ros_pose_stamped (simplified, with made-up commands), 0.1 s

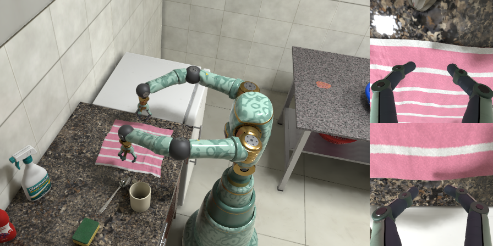R 517 -116 58, 0 1 -100, 100 -3 0, 27, tips 0 -19 97, 0 19 97. L 527 160 59, 0 0 -100, 100 -4 0, 34, tips 0 23 97, 0 -22 97. Camera 244 1112 1272, 4 -71 -70, -99 -13 8
right_pose: {position: {x: 0.5167, y: -0.1163, z: 0.0581}, orientation: {x: -0.719, y: -0.695, z: -0.001, w: 0.004}}
right_gripper: {position: 0.0274}
right_thumb: {thumb_x: 0.0000, thumb_y: -0.0193, thumb_z: 0.0965}
right_index: {index_x: 0.0000, index_y: 0.0190, index_z: 0.0969}
left_pose: {position: {x: 0.5267, y: 0.1603, z: 0.0590}, orientation: {x: -0.720, y: -0.694, z: -0.001, w: 0.001}}
left_gripper: {position: 0.0336}
left_thumb: {thumb_x: 0.0000, thumb_y: 0.0225, thumb_z: 0.0967}
left_index: {index_x: 0.0000, index_y: -0.0220, index_z: 0.0971}

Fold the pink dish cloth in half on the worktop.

right_pose: {position: {x: 0.5123, y: -0.1175, z: 0.0319}, orientation: {x: -0.724, y: -0.690, z: 0.000, w: 0.000}}
right_gripper: {position: 0.0272}
right_thumb: {thumb_x: 0.0000, thumb_y: -0.0194, thumb_z: 0.0965}
right_index: {index_x: 0.0000, index_y: 0.0196, index_z: 0.0971}
left_pose: {position: {x: 0.5265, y: 0.1598, z: 0.0331}, orientation: {x: -0.724, y: -0.690, z: -0.001, w: 0.001}}
left_gripper: {position: 0.0182}
left_thumb: {thumb_x: 0.0000, thumb_y: 0.0126, thumb_z: 0.0937}
left_index: {index_x: 0.0000, index_y: -0.0071, index_z: 0.0921}
